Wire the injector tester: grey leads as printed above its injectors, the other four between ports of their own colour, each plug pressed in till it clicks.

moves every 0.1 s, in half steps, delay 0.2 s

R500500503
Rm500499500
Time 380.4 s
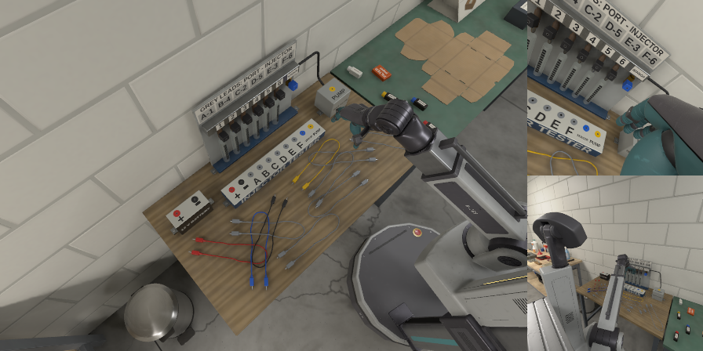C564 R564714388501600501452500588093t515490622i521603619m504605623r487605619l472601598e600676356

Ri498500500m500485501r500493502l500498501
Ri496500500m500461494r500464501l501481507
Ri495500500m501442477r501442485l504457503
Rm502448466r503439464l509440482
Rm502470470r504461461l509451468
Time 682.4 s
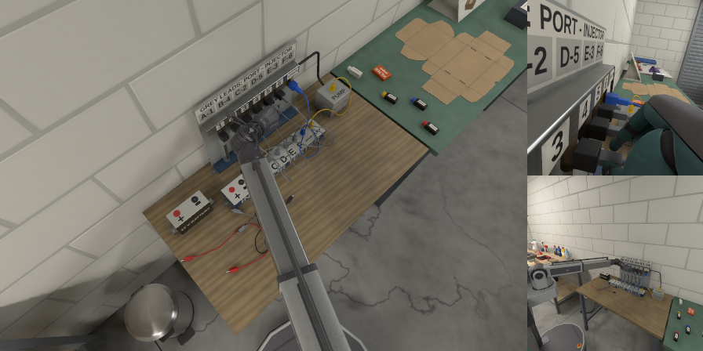C564 R499738423488581557581474553000t513537620i515568623m507533570r492529565l483531556e493704354

R497454475499496501500t501494501i500499500m499501506l499501509
R496450453496480501500t500499501i499498500r500501503l500501506
R494450432494462500500m500501503r500501503l500501506
R492464415492448500500r500501503
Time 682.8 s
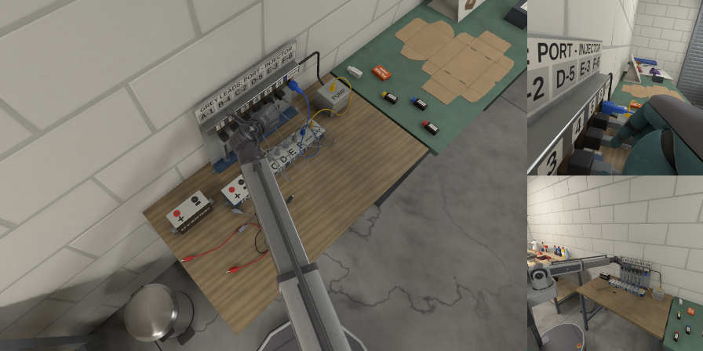C564 R498730419486581557580475555012t515525621i516571623m506534579r491530572l482531565e493697351

R489482407490442501500i500499500m500501503r500501503
R487500405490440501500m500501503r500501503l501501502
R487514408490440501500m500501503
R487528408490438501500m500501503
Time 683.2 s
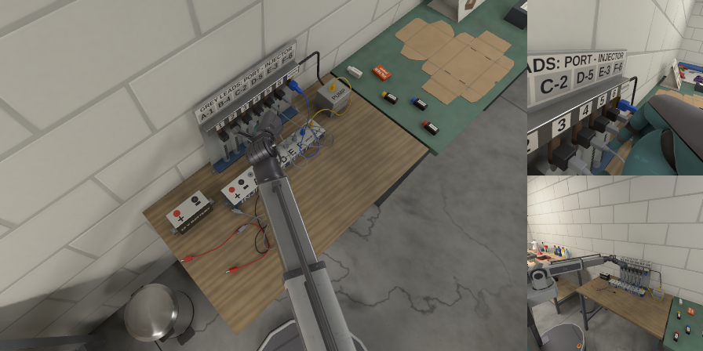C564 R496724400468585543554479582011t515526622i515569623m506535582r491531577l482532569e505689333

R486540407489438503500m500501503l500500501
R486552409489440503500
R483562412490440501500
R484570417490442501500
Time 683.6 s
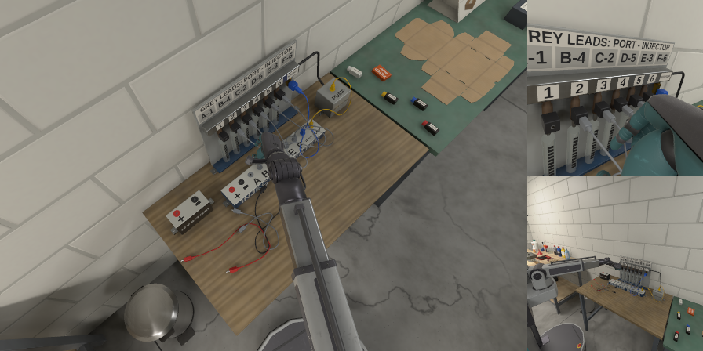C564 R492730379454587519515486598011t515526622i515569623m506536586r491532578l482532570e519691319

R484578419490444501500
R486584424490448501500
R484588428490452501500
R486592432490454501500
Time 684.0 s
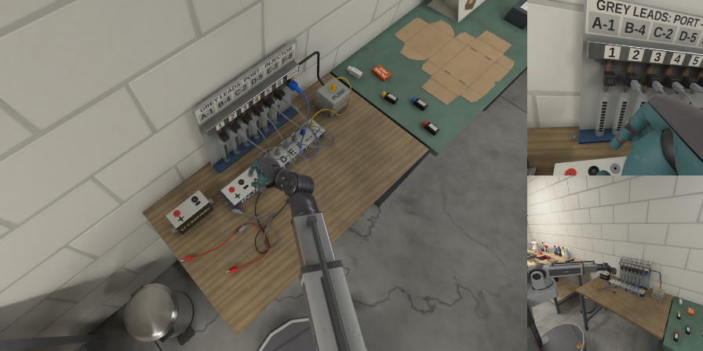C564 R489745361451587494475492597011t515526622i515569623m506536587r491532579l482532570e527701314

R489594438490456501500
R489594446492460500500
R490590453493466499500
R493580465494478500500
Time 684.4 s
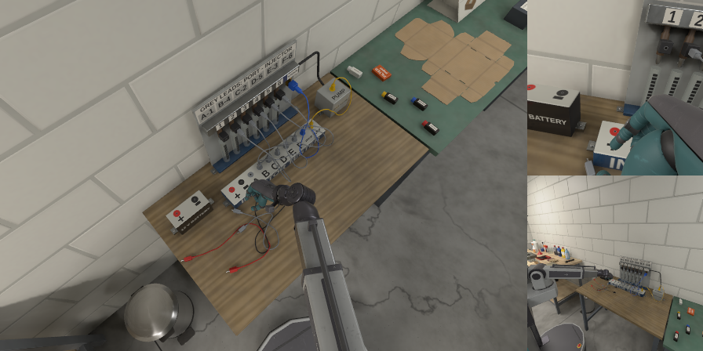C564 R486764346455586474446497584011t515526622i515569623m506536587r491532579l482532570e530715313

R494566475497488500500
R497550486
R499534493499500499500
R500518497
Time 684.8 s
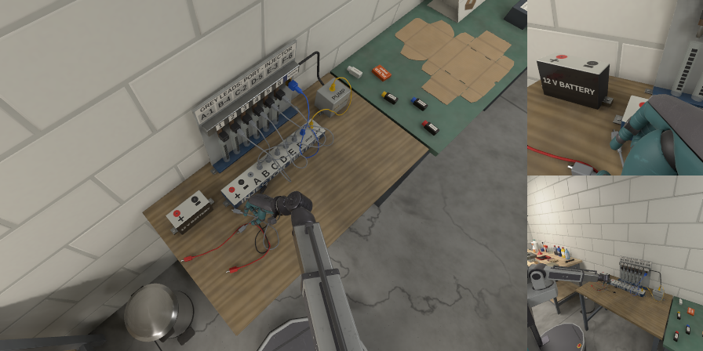C564 R485780338459585466435499576011t515526622i515569623m506536587r491532579l482532570e530729313

hold
hold
hold
R489504494499498501500t500501500i500499500
R479510484497496503500t501505499i501497500r500500499
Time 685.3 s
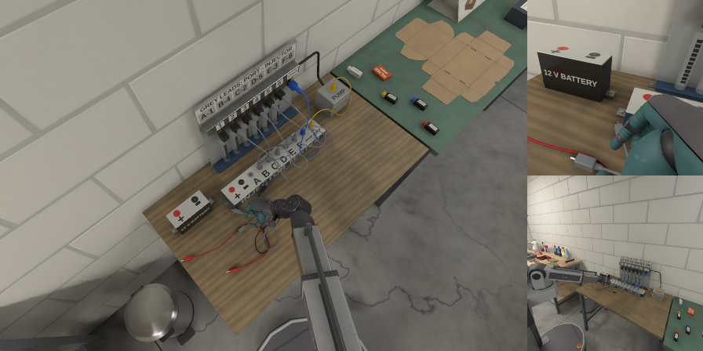C564 R485783337460585466435500576011t515526622i515569623m506536587r491532579l482532570e529733313

R476520482496494504500t502516495i502486497m500499497r500499496l501500497
R479526484494494506500t500500501i500499500m499500500r500500499l500501500
R484528490t500505499i500496499m500500499r500499499l501500500
R492526494t501510496i502489497m500499497r500499496l501500498
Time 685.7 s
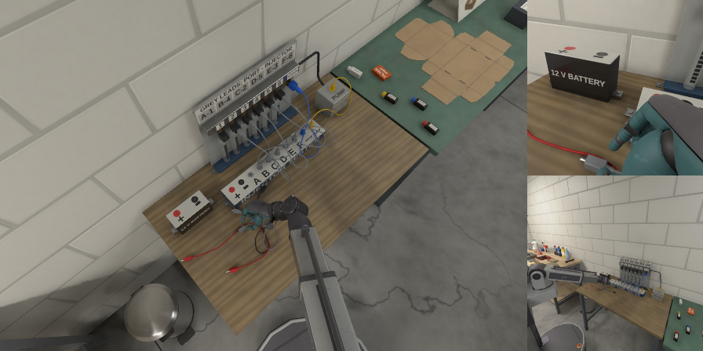C564 R482784335459584464434500575008t515529621i515567623m506536587r491532578l482532570e527735312

R499520499t499495501i499504501m500500501r500500501l500500501
R500514500t499491502i499509501
R500512500t498488503i498512502
Ri499505500
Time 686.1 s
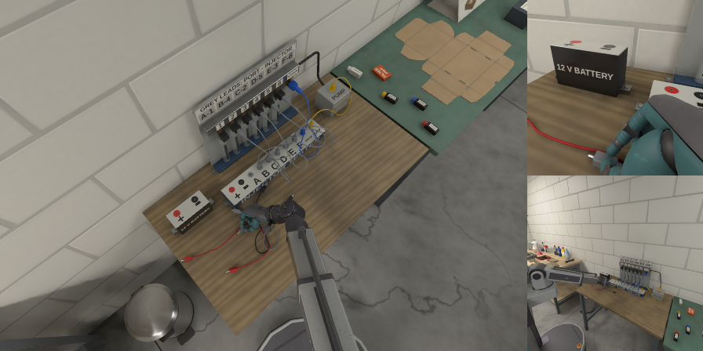C564 R479790333458582461432500573000t516538619i517558621m506535584r492531576l482532568e526740312

Rt500498501i500501500
Rt500498501i500499500
Ri500499500
R500498500
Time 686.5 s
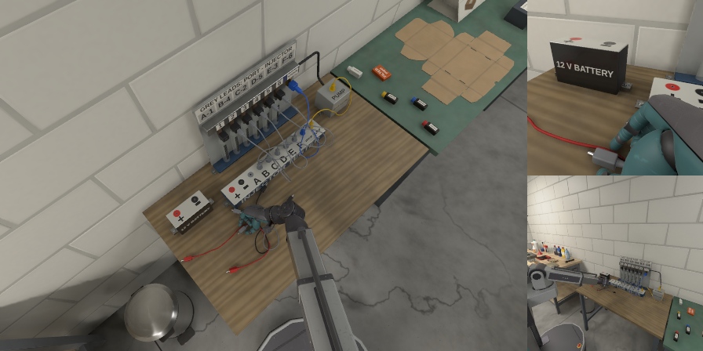C564 R479791333458582461432500573009t515528622i515569623m506536587r492531578l482532570e526741312

R500496500
R506496494
R511498489t500501499
R516500484
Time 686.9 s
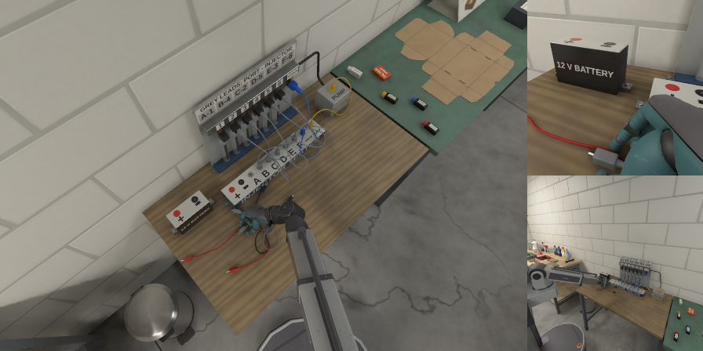C564 R479791333458582461432500573010t515527622i515567623m506536587r492531578l482532570e526741312

R516502484
R508504492
R503504500
R499504504
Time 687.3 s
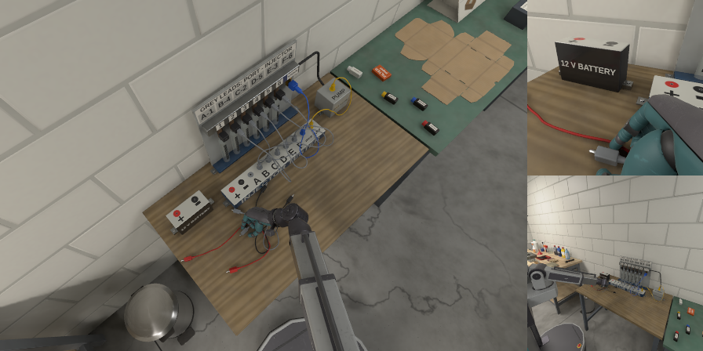C564 R482790329458582461432500574009t515528622i515568623m506536587r492531578l482532570e528740308

hold
hold
hold
R499500501500490500500
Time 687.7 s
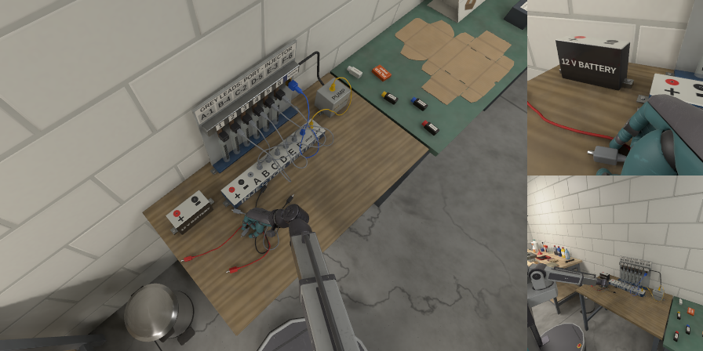C564 R482791329458582461432500573009t515528622i515568623m506536587r492531578l482532570e528741309

R496500501500482500500
R497500503500486500500
hold
hold
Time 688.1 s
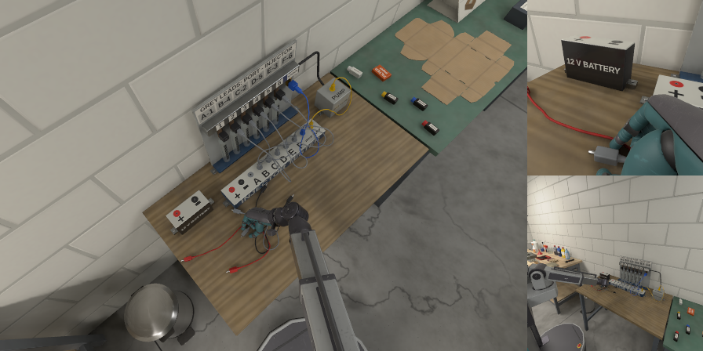C564 R482791329461582459428500569009t515528622i515567623m506536587r492531578l482532570e528741311

hold
Rt499504501i500497500
hold
Rt500504500i501497499
Rt500506500i501496500
